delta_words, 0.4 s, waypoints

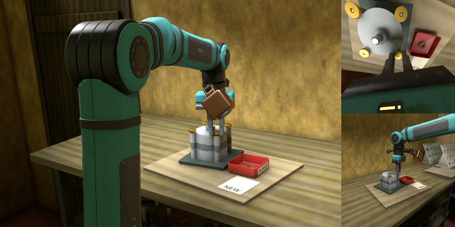R 112 384 1177, 1 100 0, 97 -1 -25, 20. Camera 509, -2 26 96, 100 7 0

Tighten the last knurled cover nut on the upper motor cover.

R right 0 ccw 1 close 20
